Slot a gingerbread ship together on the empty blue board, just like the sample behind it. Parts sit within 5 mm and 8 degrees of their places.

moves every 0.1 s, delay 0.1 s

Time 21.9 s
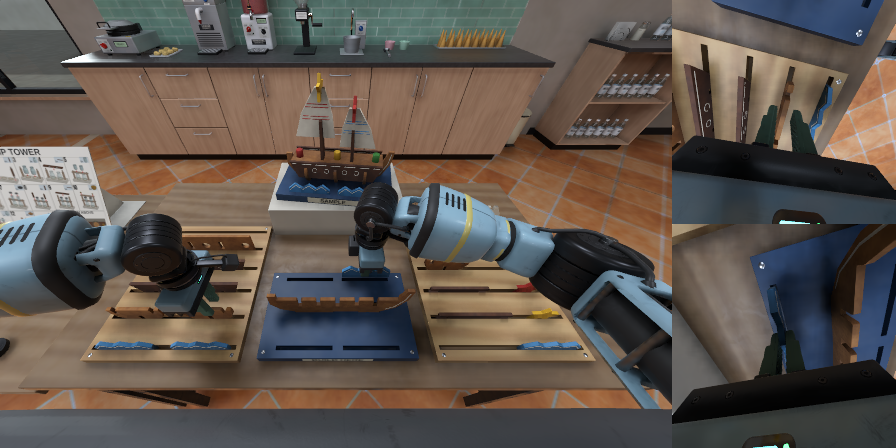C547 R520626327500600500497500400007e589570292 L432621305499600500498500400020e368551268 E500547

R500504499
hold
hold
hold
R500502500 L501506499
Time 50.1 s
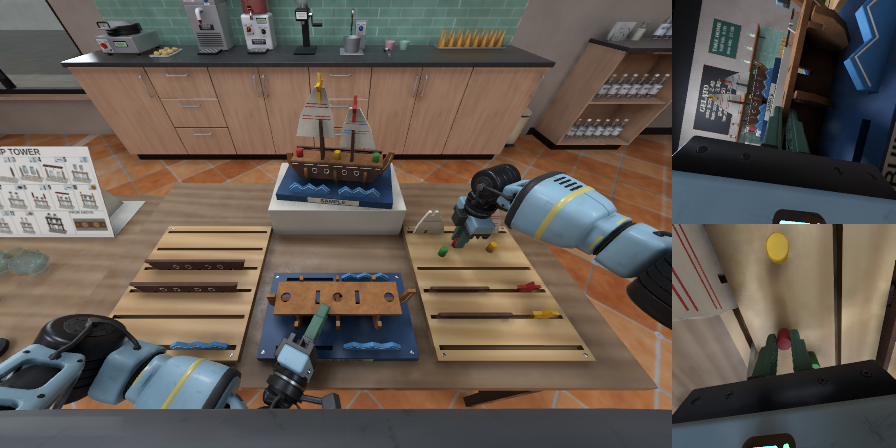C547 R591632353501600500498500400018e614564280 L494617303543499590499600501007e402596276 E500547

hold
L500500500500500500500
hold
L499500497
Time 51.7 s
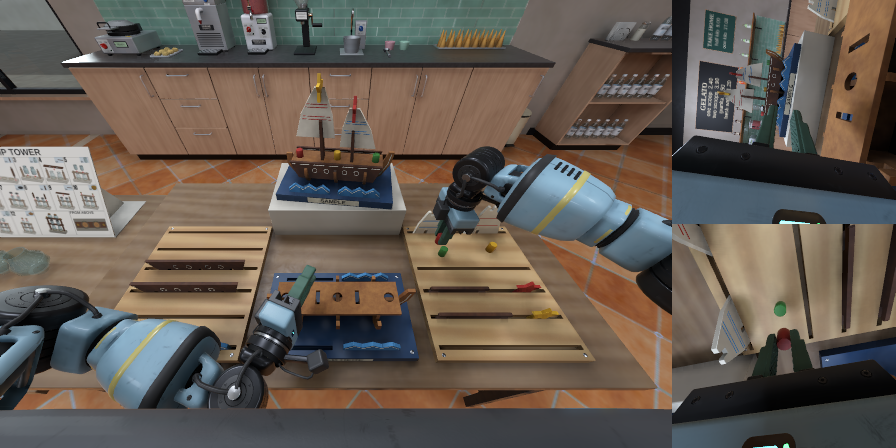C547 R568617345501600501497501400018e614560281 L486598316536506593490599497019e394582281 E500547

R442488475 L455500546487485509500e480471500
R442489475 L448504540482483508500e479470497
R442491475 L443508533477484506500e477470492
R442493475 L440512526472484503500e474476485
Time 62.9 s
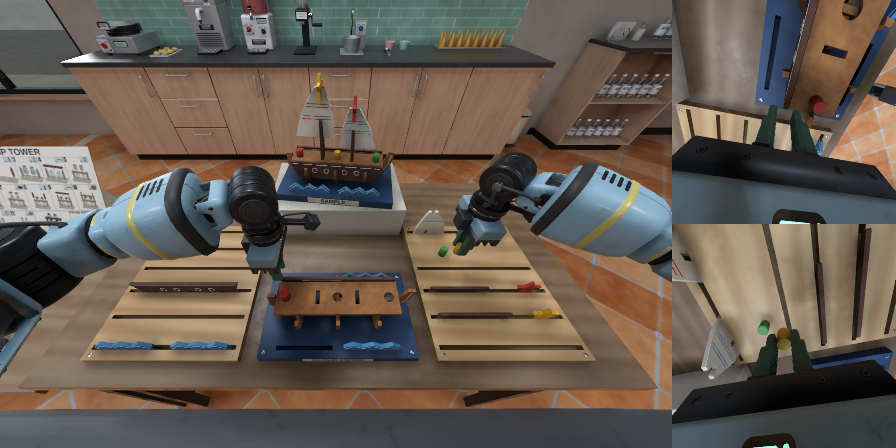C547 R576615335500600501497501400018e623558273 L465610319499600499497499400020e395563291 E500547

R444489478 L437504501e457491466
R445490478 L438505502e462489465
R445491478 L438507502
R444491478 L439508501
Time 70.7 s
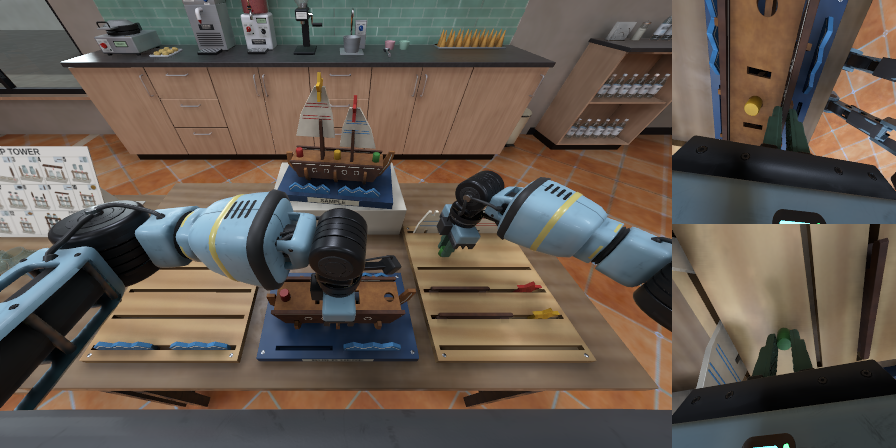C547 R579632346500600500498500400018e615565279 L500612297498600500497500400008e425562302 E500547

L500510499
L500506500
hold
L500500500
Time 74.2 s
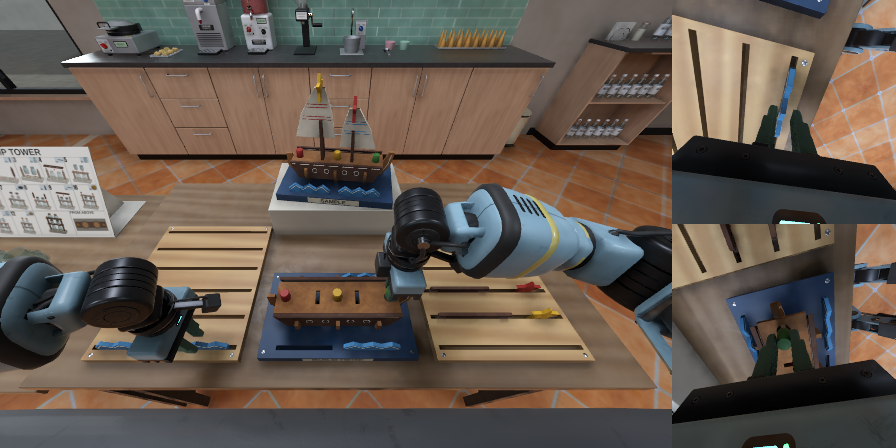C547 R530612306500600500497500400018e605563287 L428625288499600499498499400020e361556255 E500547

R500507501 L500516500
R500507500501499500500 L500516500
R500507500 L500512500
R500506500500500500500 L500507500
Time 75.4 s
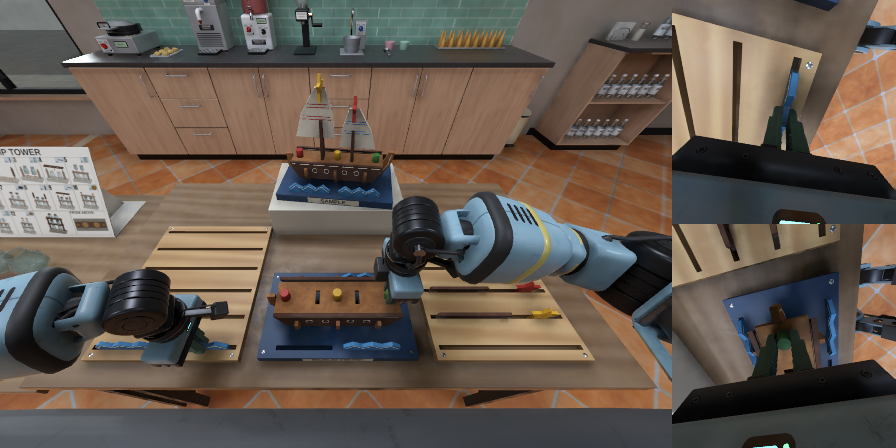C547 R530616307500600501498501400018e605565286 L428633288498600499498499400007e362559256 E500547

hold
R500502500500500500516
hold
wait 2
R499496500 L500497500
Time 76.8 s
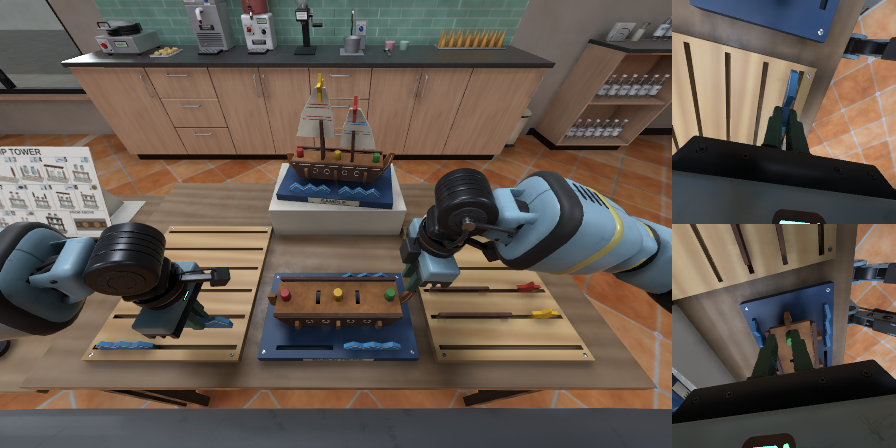C547 R541605309487599501498501400019e619560278 L436612295498600500498500400007e367554265 E500547

R553519513500500522500 L541479539
R551521513501500522500 L543485540
R549523512501500521500 L544491540
R545523511500500518500 L545497539
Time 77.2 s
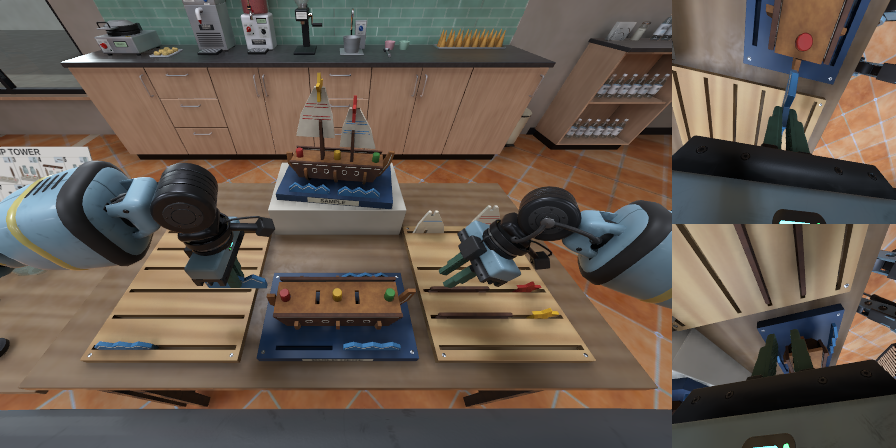C547 R564613314457590501498500400019e636560253 L453602311498600499498499400007e383552285 E500547

R540523510500500514500 L547504538e548501530
R530520508501500510500 L545515533e548504525
R521518505501500507500 L542527526e544511518
R512515503 L534536515e534517511
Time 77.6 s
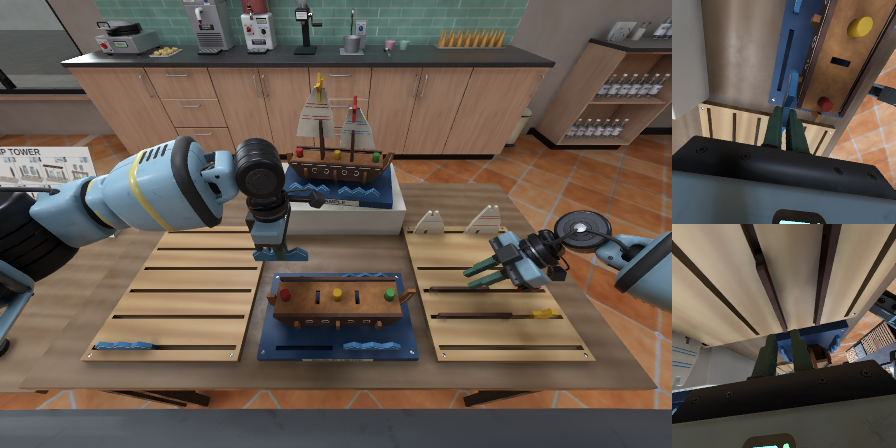C547 R582623317437578502498500400019e639563244 L475605328497600499498499400007e409554299 E500547

R505512501500500501500e499501502 L523540503
R500508500 L512538495
L504530492
L501523492
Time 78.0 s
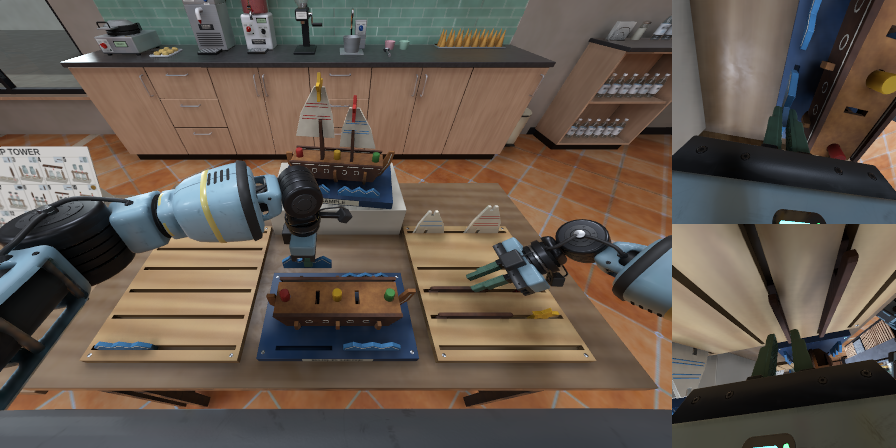C547 R584627318435576502498501400019e639563245 L484618330498600500498500400007e415560300 E500547

L500515496
L500509499
hold
hold
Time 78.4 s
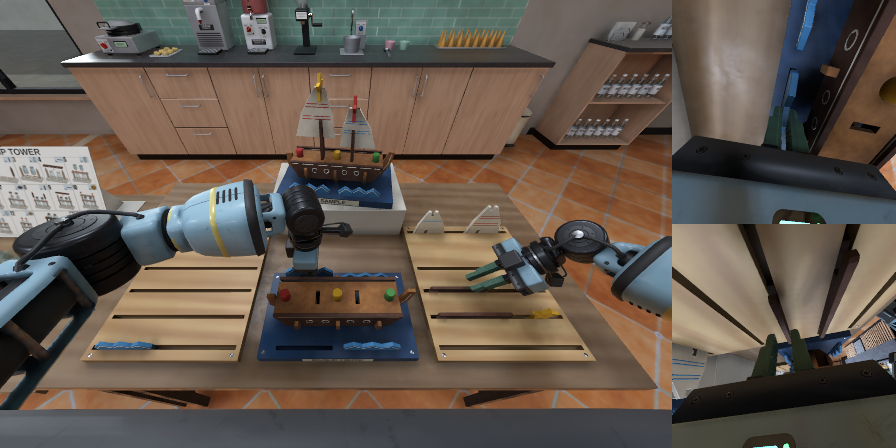C547 R584628318436577502498500400019e639563245 L484626328498600500498500400007e415564299 E500547

hold
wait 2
R500505499 L499502500
R501509499 L499504500
R501512500 L499506500
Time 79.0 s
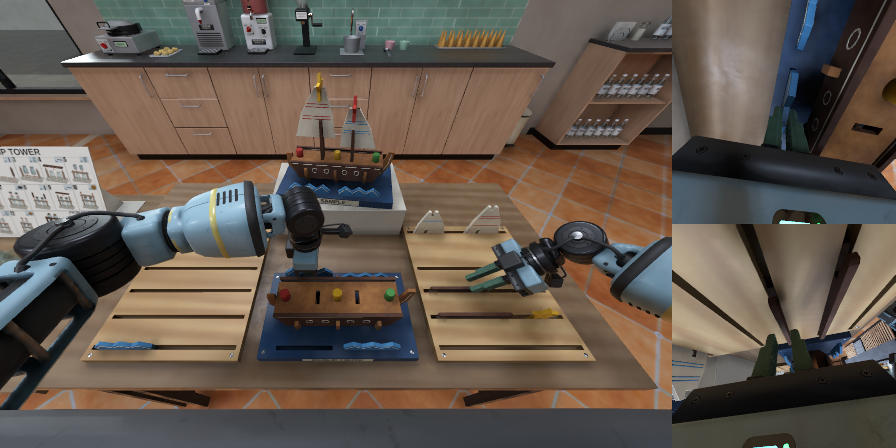C547 R584629317436577502498500400019e639563245 L484626328498600500498500400007e415564299 E500547

R500511500 L500507500
R500509500 L500508500
R500506500499500500480 L500508500
R500503500 L500507500
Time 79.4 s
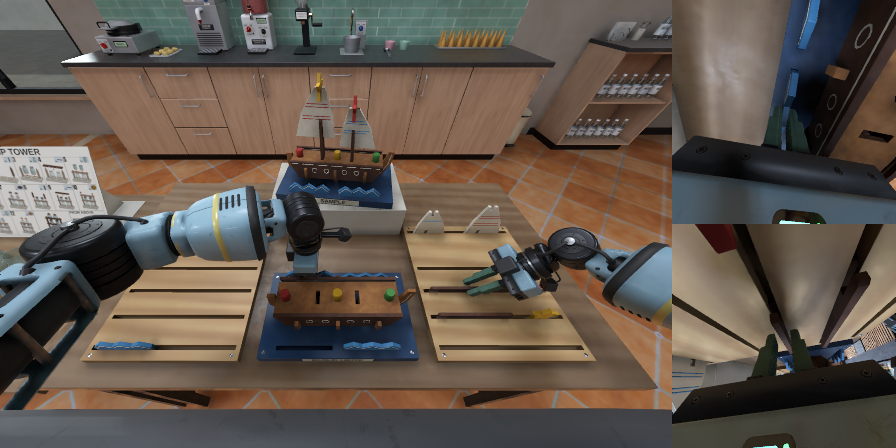C547 R584633317436577502498500400019e638565246 L484630328498600500498500400007e415566299 E500547

L500506500
hold
L500501500
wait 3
L500501500500500500513
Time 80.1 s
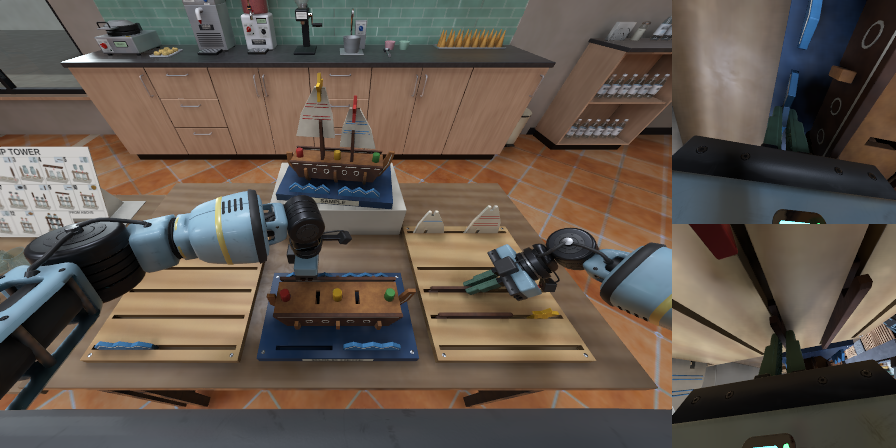C547 R584634317436576501498500400007e638566246 L484632328498600500498500400007e416567298 E500547

hold
hold
hold
R500497500 L500496500
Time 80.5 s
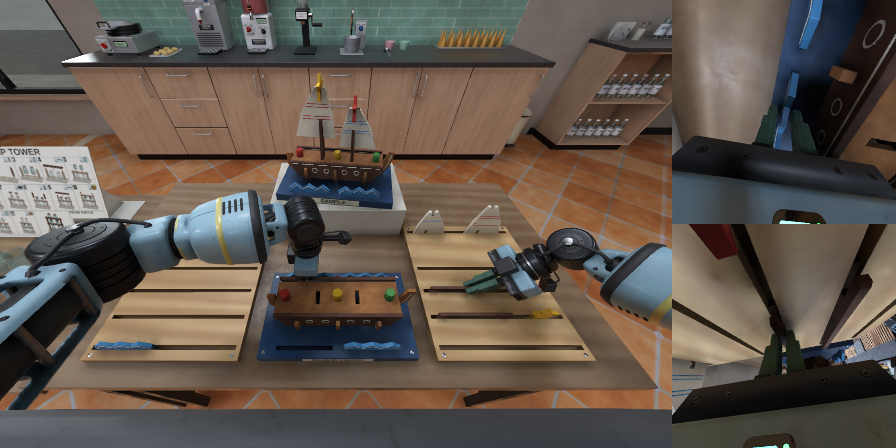C547 R584634317436576501498500400007e638566246 L484632328498600500498500400020e416567298 E500547

R500492500 L500490500
R499484500501499499500 L499483501
R499477499500497497500 L498478501
R496469498500493494500 L492474503498499498500
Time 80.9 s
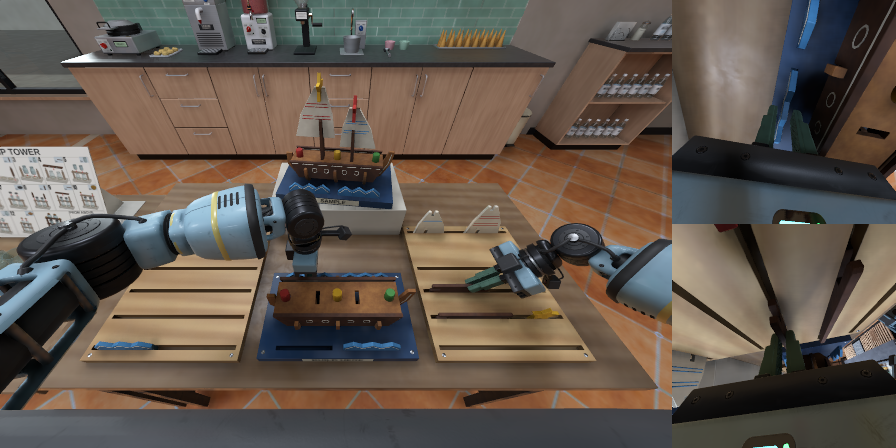C547 R584629317437577501499500400007e638564245 L484627328498600500498500400020e415565299 E500547

R489462495501489489500 L483472507496499494500
R480457492502484484500 L469473507492498489500
R473456490504479480500 L454476504489497485500e453492481
R470459489506477478500 L445483498488497484500
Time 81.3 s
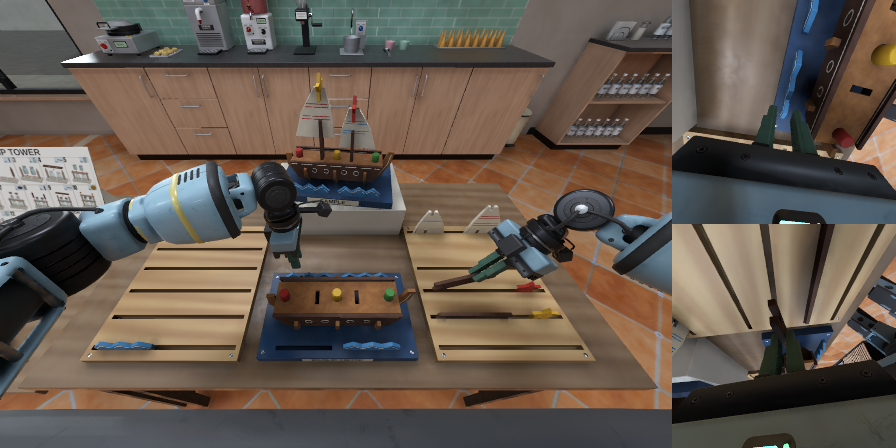C547 R578612315453588492518501402007e638559249 L474615330509599492500492400020e406561297 E500547

R469463490508476477500 L442489491488497484500
R468467491510475477500e477488541 L441495483490497487500
R467470492512475478500 L440499479493498491500
R467472492514476480500 L441501475
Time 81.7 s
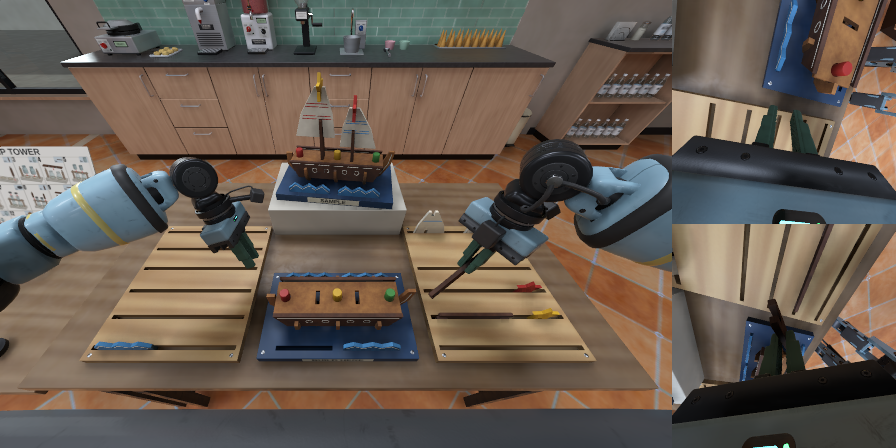C547 R564596311488599494552501414007e631555264 L449611326530592477500476403020e384560283 E500547

R465474493516476482500e469474537 L441503472501501501500e463489457
R463476494518475483500e466460535 L442504470505502507500
R461476494519475485500e463452531 L442505467508502512500
R458479493520476487500e458449527 L443506464510503515500
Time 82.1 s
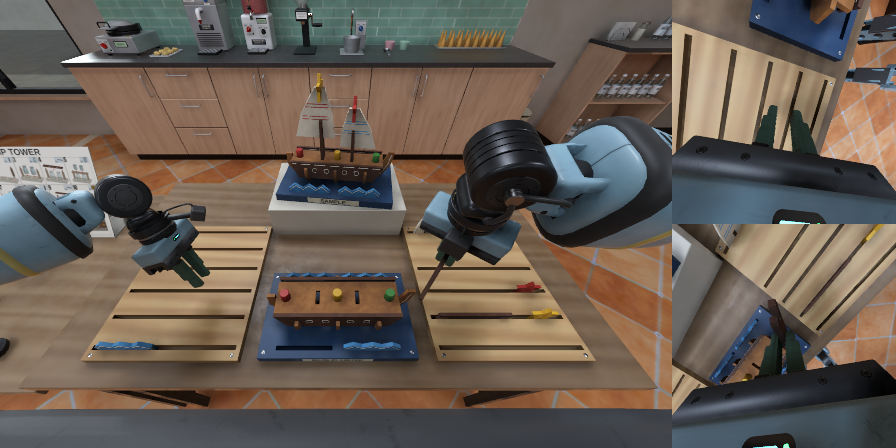C547 R549585309514597519579501439007e618544280 L424612314526594480500479402020e367557265 E500547

R454481493521476489500e453448523 L444505463512503517500
R451487492522476491500e446457520 L448505463511503516500
R447494491522477494500e439465517 L454506463508503513500
R451506492520479496500e441481516 L461508466505502508500
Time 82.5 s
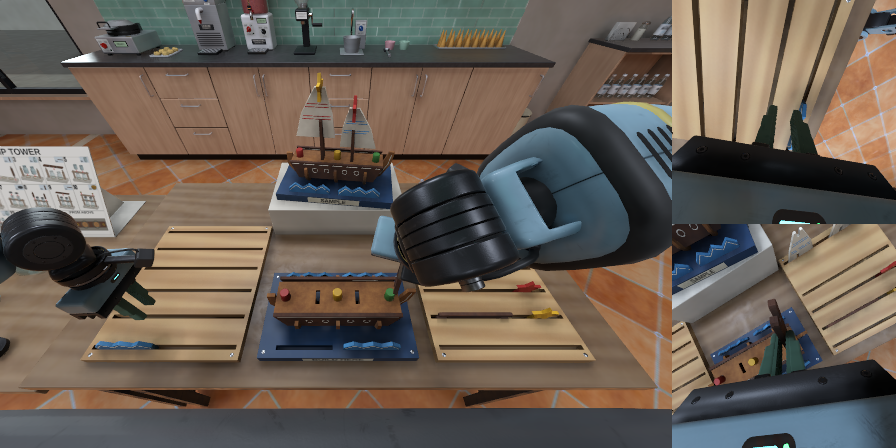C547 R528578307516582555596500471007e598523292 L400615298504600496499496400020e356549242 E500547

R462521494516483497500e449501514 L469511471
R475527496512487499500e464514511 L480513481501500501500e499494481
R487527499509491500500 L491516493e500497494
R495522500505494501500 L497516500
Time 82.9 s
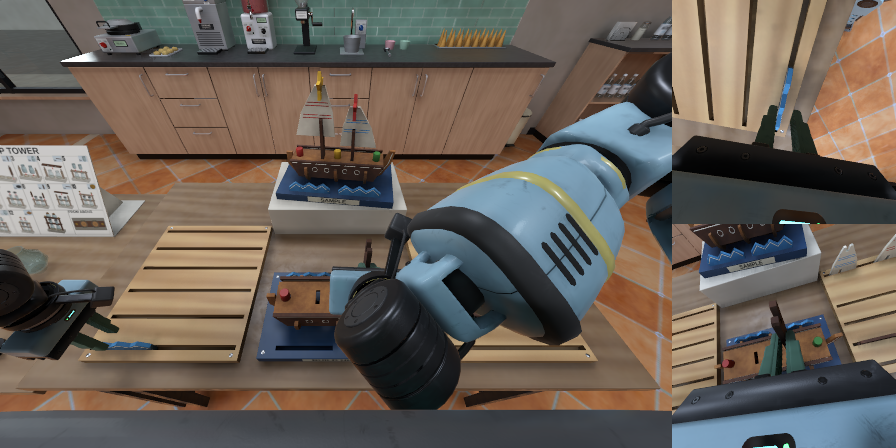C547 R513586304504567574600500495007e576520298 L389619288499600500498500400020e353542225 E500547

R499516500502497500500 L500514501
R500509499 L501509501
L500503500
hold
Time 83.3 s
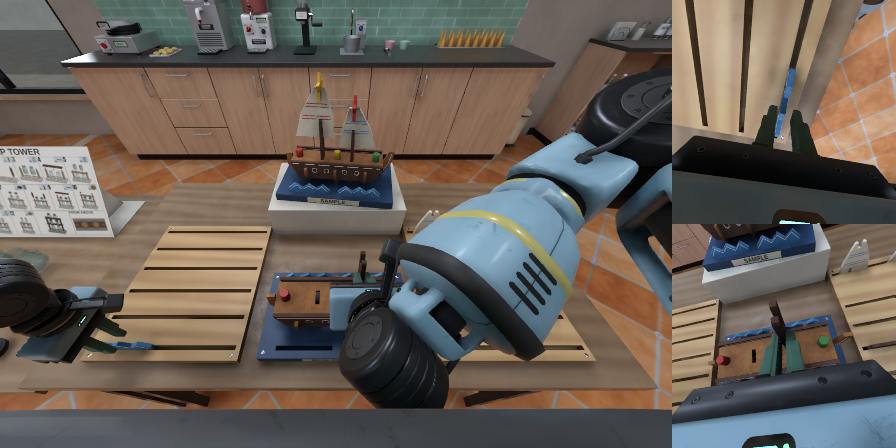C547 R512592304501564576600500499007e572525300 L389625288499600500498500400020e353543227 E500547

hold
R500500501
hold
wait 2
R500498500501500500500 L500506500
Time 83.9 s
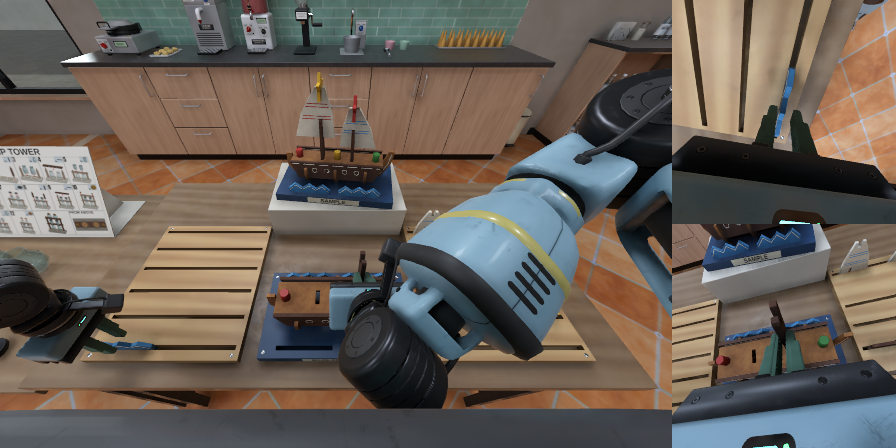C547 R512592305501564576600500498007e572525299 L389625288499600500498500400020e353543226 E500547

R500497500502500500500e493492498 L500512500
R499500500502500500500e490490498 L500515501
R500503500e492492498 L500515500
R500505500e494497499 L500512500
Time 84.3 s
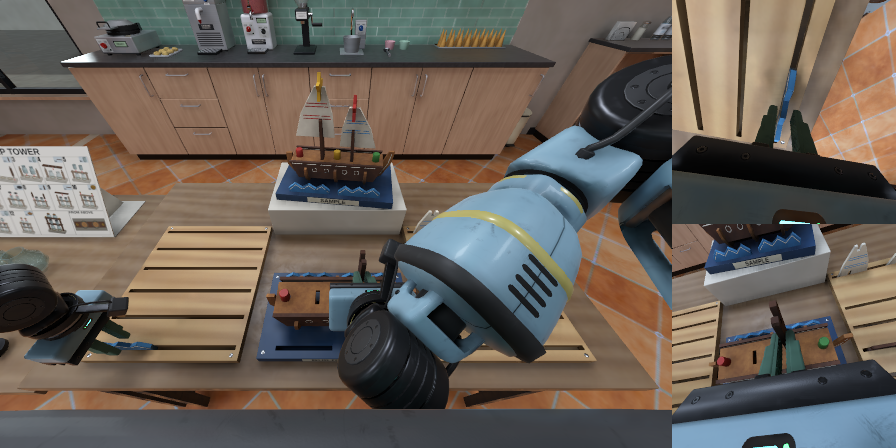C547 R512591305501563578600500498007e570523299 L388628288499600500498500400020e353544228 E500547

R500506500 L500508500500500500480
R500507500
R500506500
hold
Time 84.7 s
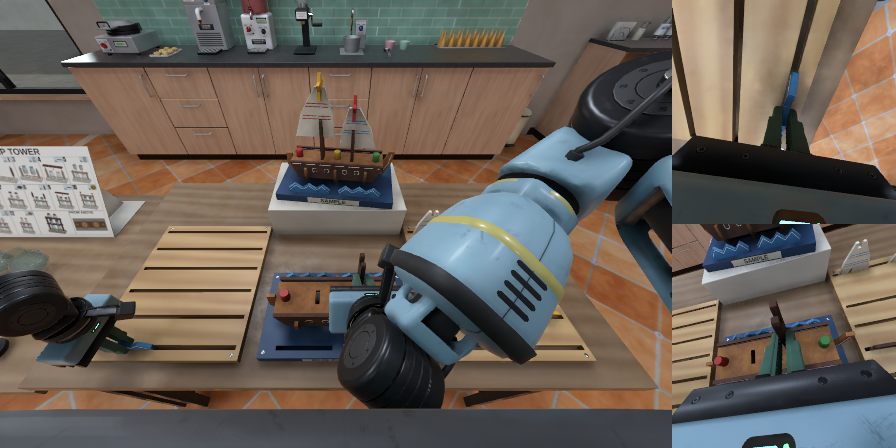C547 R512594305501563578600500499007e569523299 L388632288499600499498499400007e353545229 E500547

R500501500
hold
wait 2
R500506500
R500512499
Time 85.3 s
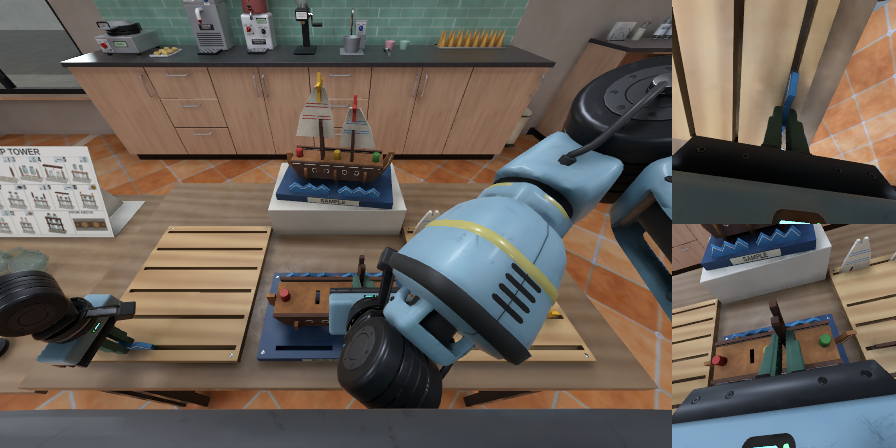C547 R512595305501563578600500499007e568523299 L388632288499600500498500400007e353545229 E500547

R500514499
R500514500
R500514500
R500513500
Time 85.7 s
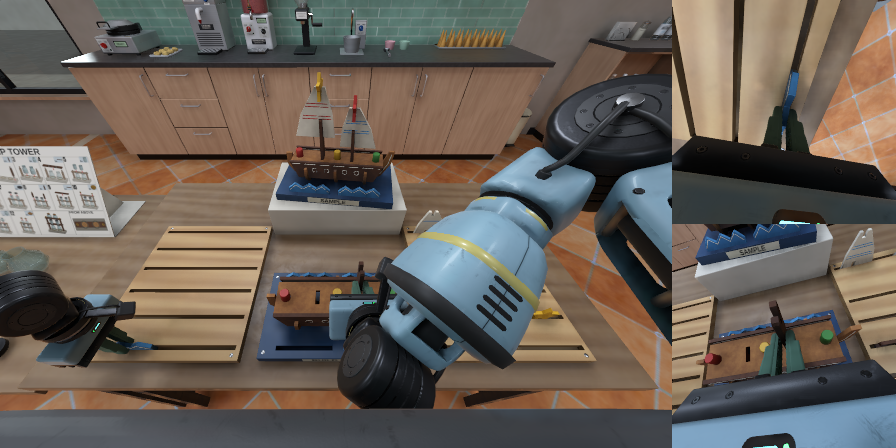C547 R512600304501562578600500498007e567527300 L388632288499600500498500400007e353545229 E500547

R500512500
R500511500
R500510500
R500507500500500500512
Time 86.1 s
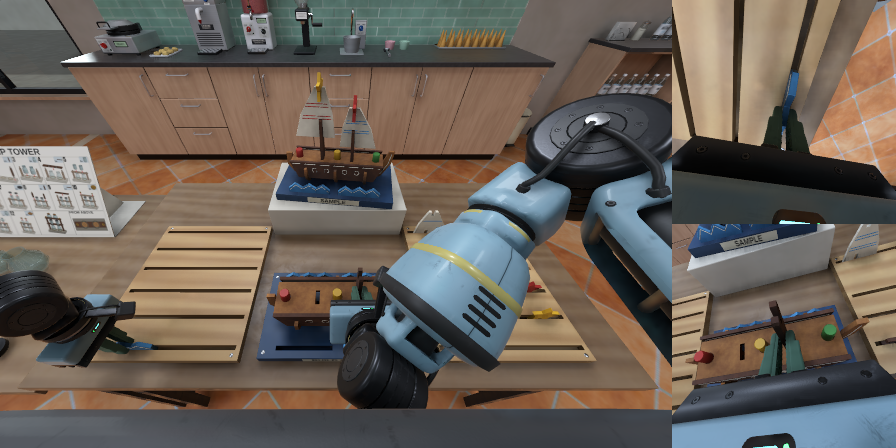C547 R512606305501563578600500499007e565531301 L388632288499600500498500400007e353545229 E500547

R500504500
R500503500
hold
R500499499 L500499500
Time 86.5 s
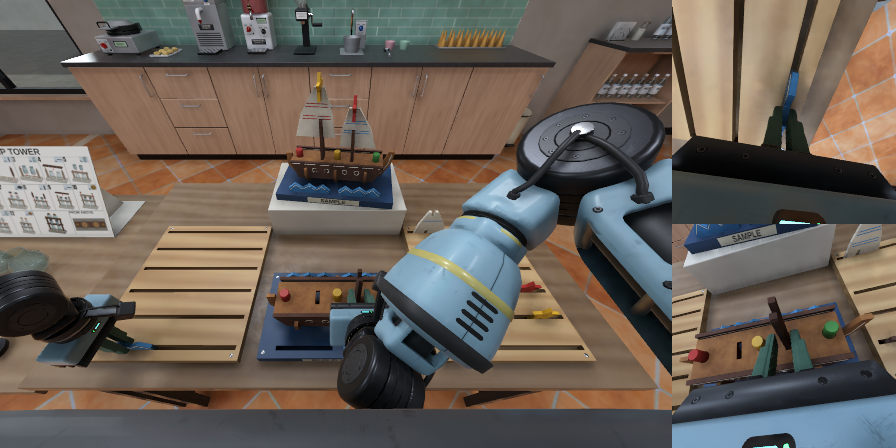C547 R512608305501563578600500499019e565533301 L388632288499600500498499400007e353545229 E500547

R500496495 L500494500
R500492490 L500487500
R501488487499501500500 L499476499
R503486486497503500500e495485498 L499467497
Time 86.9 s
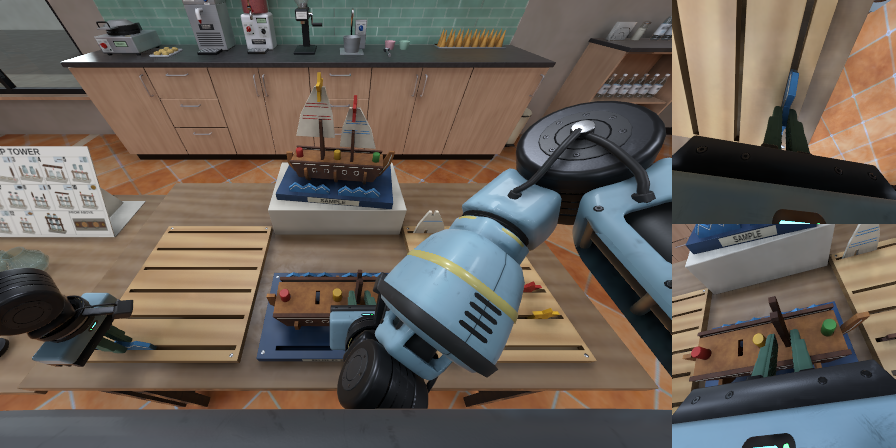C547 R512606302501563578600500499019e564532301 L389630288499600500498500400007e353545228 E500547

R512486486492509501500e505479497 L508463496499499500500
R524488488485515502500e525482495 L519464497499497500500
R536496492478522504500e553493495 L535472498498491499500
R543504495472528507500 L550482498496484498500
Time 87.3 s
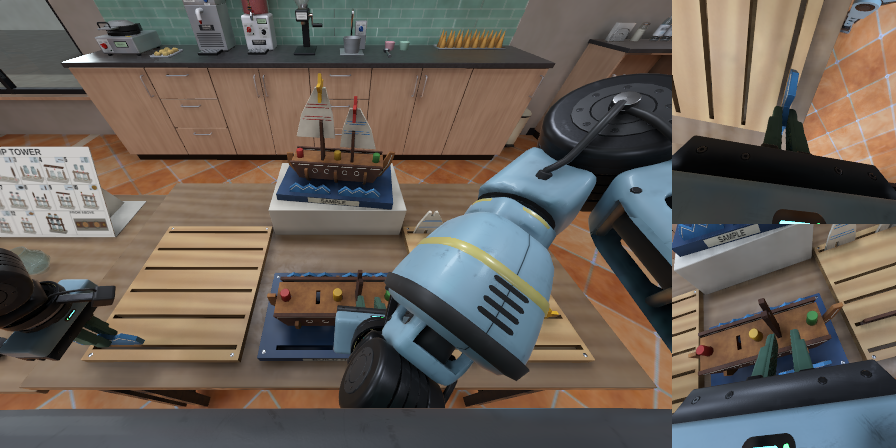C547 R518601297509572569599501486019e568526300 L392615287499600499500499400007e353542225 E500547

R543508496470531511500 L560492499496480497500
R539511496470532515500e582522473 L564499499496478497500
R535512496472533519500e580528464 L565503499496481497500
R533512498474533522500 L565506499497486498500e521524558
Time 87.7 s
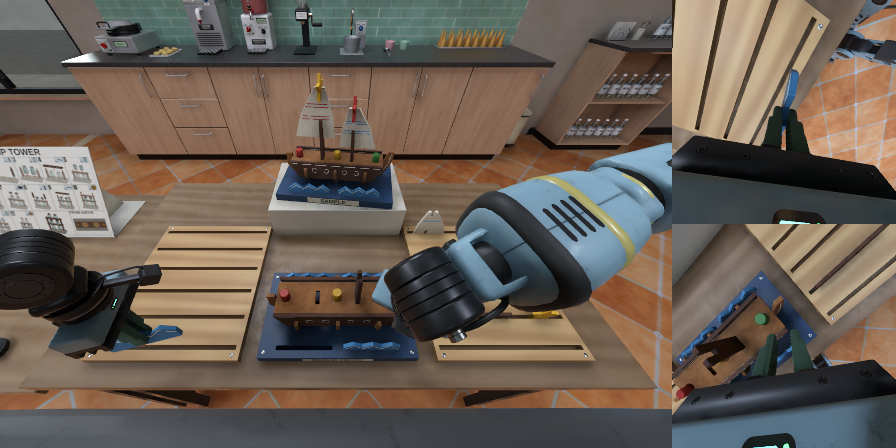C547 R535604294516595526583501444019e600531292 L416611286503600495527494404007e355549241 E500547

R531512500477533526500 L564508499e529524561
R529510503481533528500 L563508501501501500500
R530512504485532530500 L564510500502509501500
R531511507488531530500 L563511499503516502500
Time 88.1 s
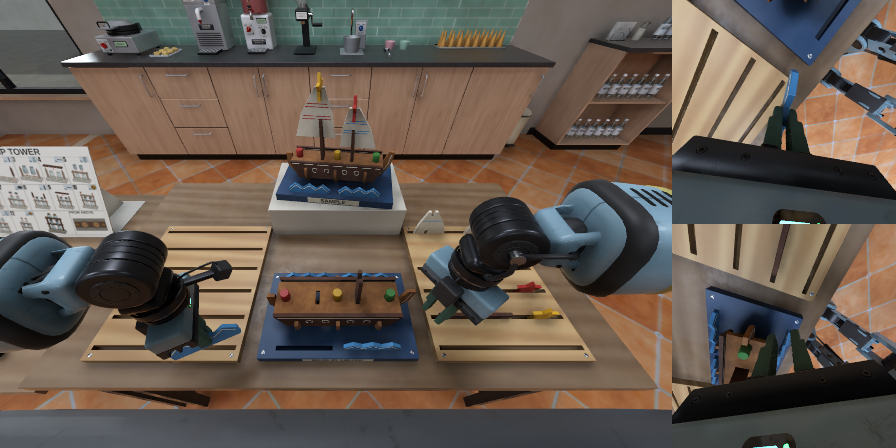C547 R550609294476597491540501408019e634544261 L446614285503600493535493407007e373563272 E500547

R532511509492528528500 L562511500503520502500
R533512510496524524500 L559511501504521502500e561515543
R535514510499516516500 L551510501504518502500e555510533
R536516509500508507500 L543509501503514501500e546508523
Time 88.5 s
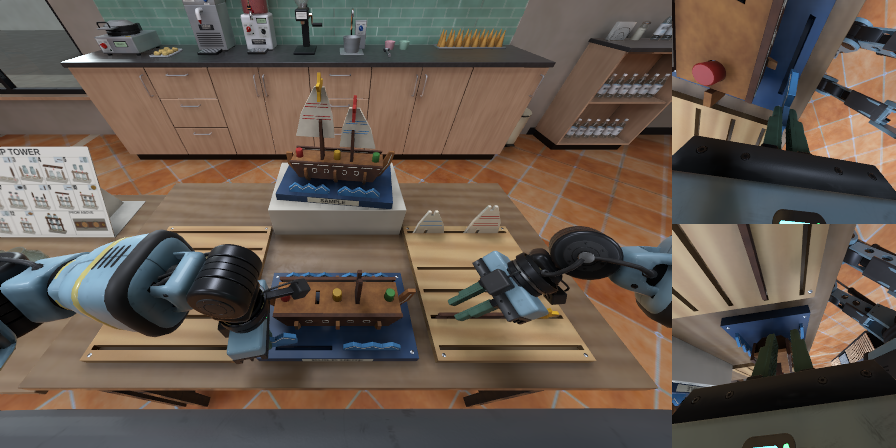C547 R563614297441581497505500400019e642548241 L469618285499600497510498401007e393569288 E500547

R536519508500503502500 L532509502501508500500
R535519508 L522508503
R528517506 L508508503
R520515504 L498507503
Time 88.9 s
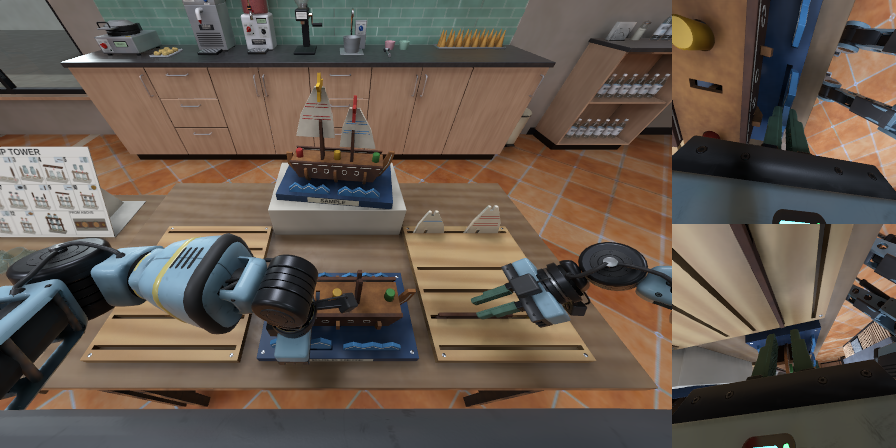C547 R578622300436577502498500400019e644548235 L484622286497600500497500400007e409572294 E500547

R510513502 L495508502
R503510501500500500500 L498508501
R500506500 L500505500
hold
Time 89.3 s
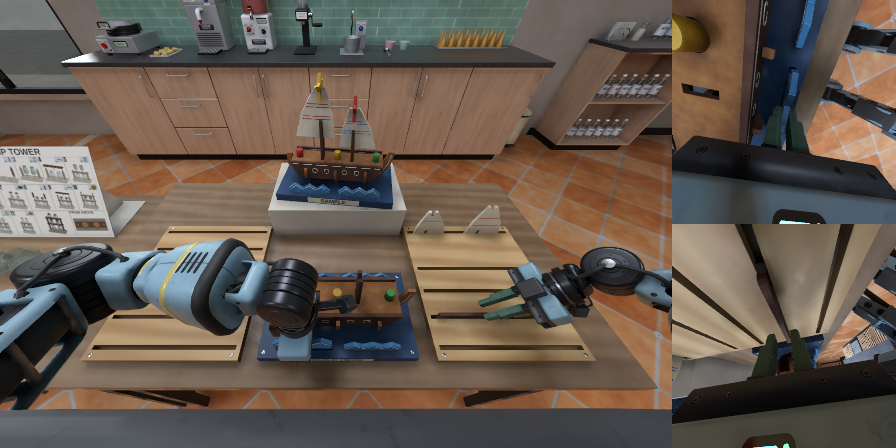C547 R584627301436577501498500400019e644550236 L483626287498600500497500400007e408574293 E500547

L500500500
hold
hold
R500504500 L500502500
R500509500 L500505500
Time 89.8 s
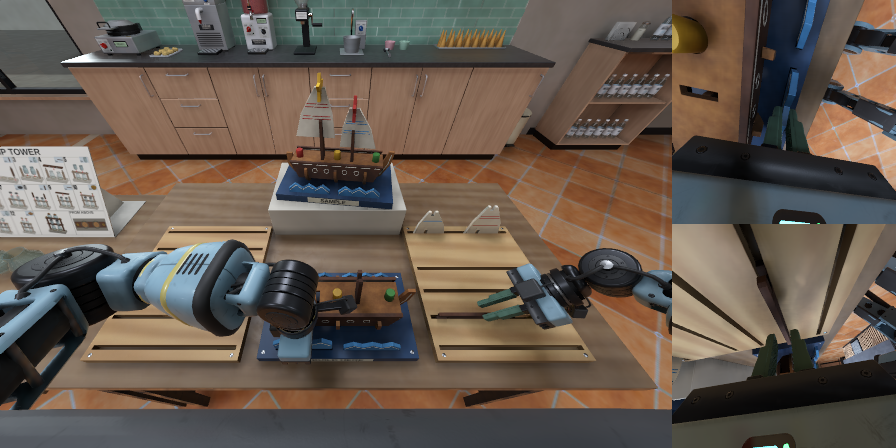C547 R584628301436577501498500400019e644550236 L483626287498600500497500400007e408574293 E500547

R500512500 L500507500
R500512500 L500507500501500500500
R500509500 L500507500
R500506500500500500481 L500508500
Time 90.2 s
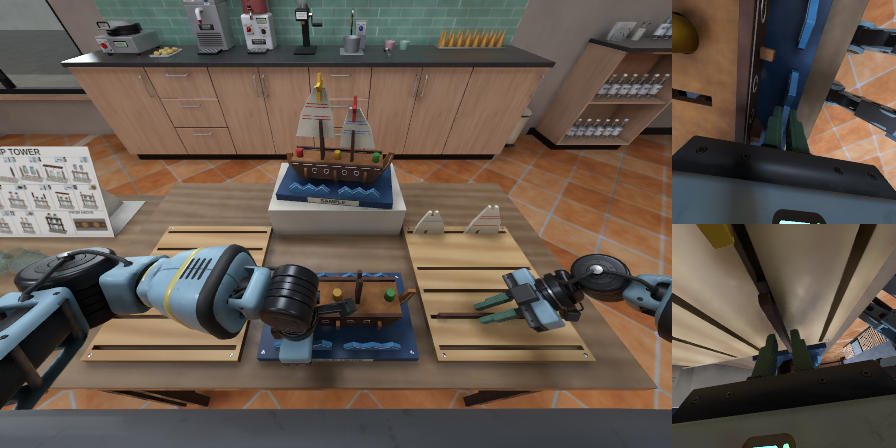C547 R584633301436577501498500400019e643551237 L483629287498600501498501400007e408575293 E500547

R500503500 L500507500
L500506500
hold
R500500500
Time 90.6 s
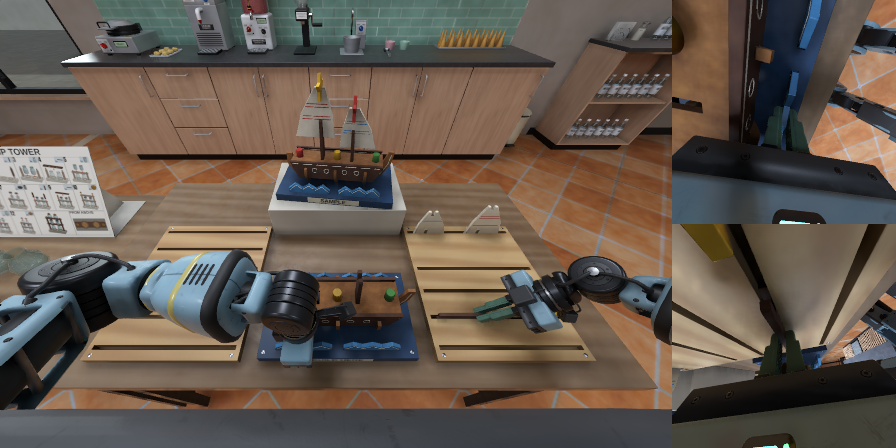C547 R584634301436577501498500400007e643552238 L483632287498600501498501400007e408577292 E500547

hold
hold
hold
L500501500500500500513
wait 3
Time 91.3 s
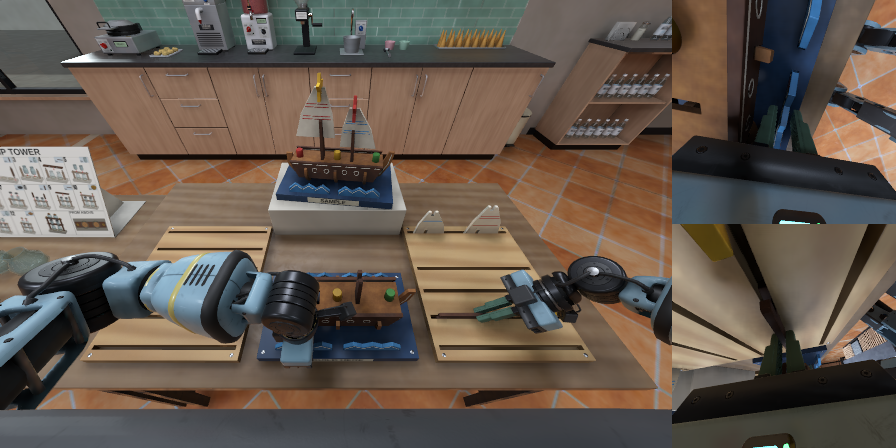C547 R584634301436577501498500400007e643552238 L483632287498600501498501400020e408577292 E500547

R500497500 L500497500
R500491500 L500491500
R500482500500499499500 L500485500
R499472499500497497500 L500481500
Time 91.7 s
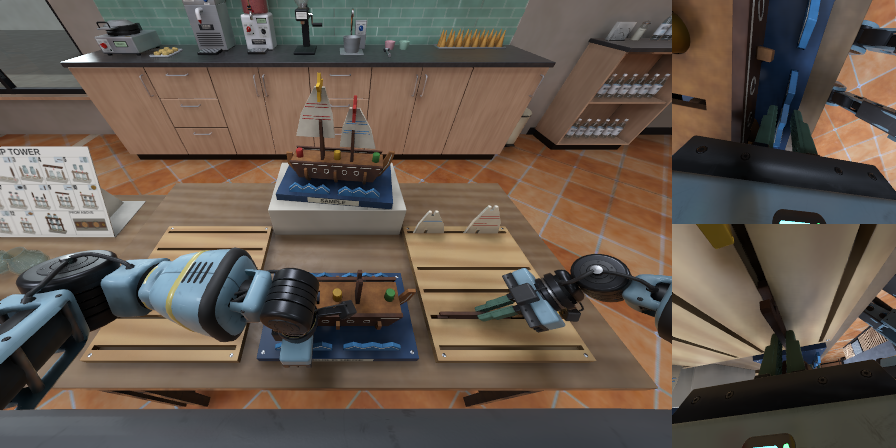C547 R584631301436577501498500400007e643551237 L483630287498600501498501400020e408576292 E500547

R496461499500493494500 L499482496
R491452498501489490500 L496486488500500499500
R484447498502486486500e498485512 L488483485500500497500
R477448498503483483500 L475475489499500495500
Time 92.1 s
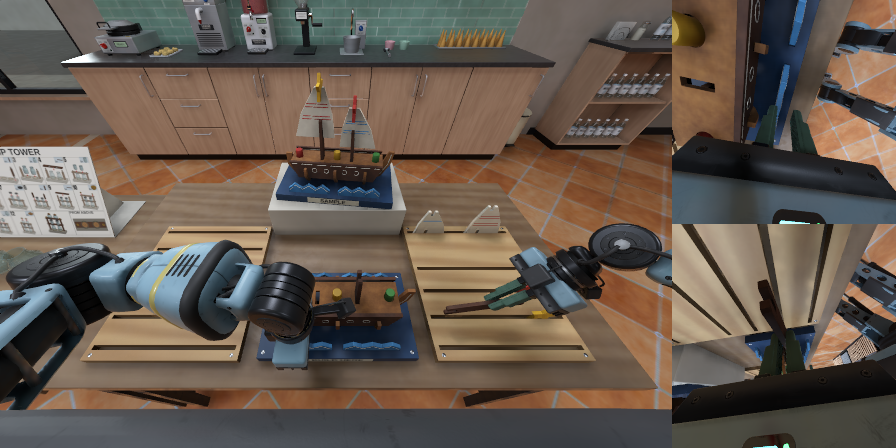C547 R581613300445584495510501400007e644547235 L482622284499600501497501400020e407574293 E500547

R470450498504481481500 L465468499499500494500
R465455498505479480500 L459466509500500492500e444471473
R461458499507478480500 L457466517500500491500
R458461499510477480500 L456467522500500490500
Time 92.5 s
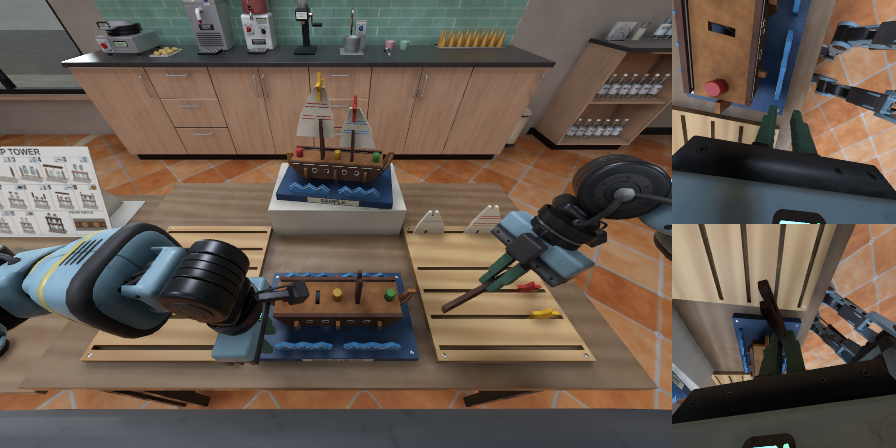C547 R568592300474596490538500407007e640540249 L467609285510600501498501400020e389565286 E500547

R455465500513476480500 L457469525499500490500
R453468502515476481500e449463554 L458472529499500490500
R450471503516476482500 L463477531500500490500
R447475503517476483500 L469483530500500492500
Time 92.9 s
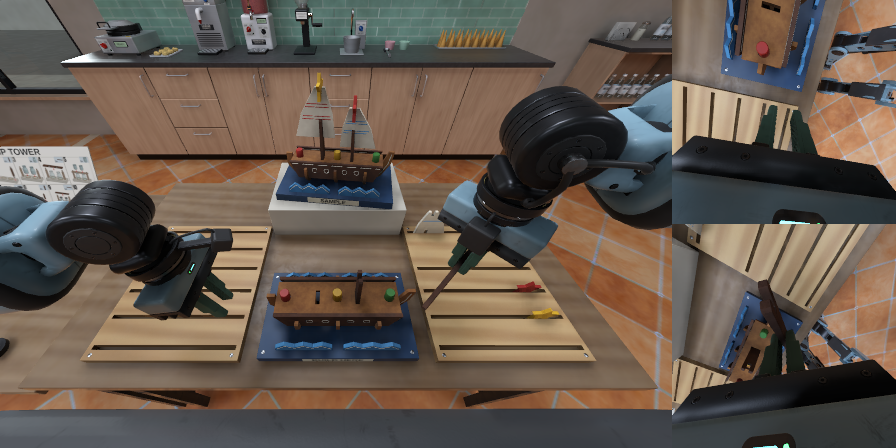C547 R548577301505600505568501427007e623527274 L449595296525597499498500400020e368555267 E500547

R444479503519476486500 L479494527500500494500
R442484503520476488500 L491506524500500495500
R440490503520477490500e428474518 L505518517500500495500
R438497503520478492500e429479512 L517527508501500495500
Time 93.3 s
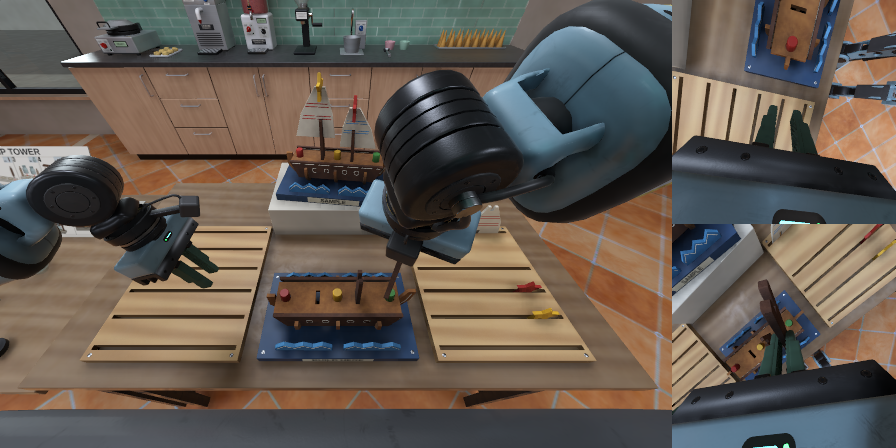C547 R524569303518591537589500455007e594514290 L442594307534594498497499400020e364553261 E500547

R440508503520479494500 L523529502501500496500
R443521503519481496500 L523525498500500496500
R454532502516483498500 L517518498
R468538501513486499500 L511512498
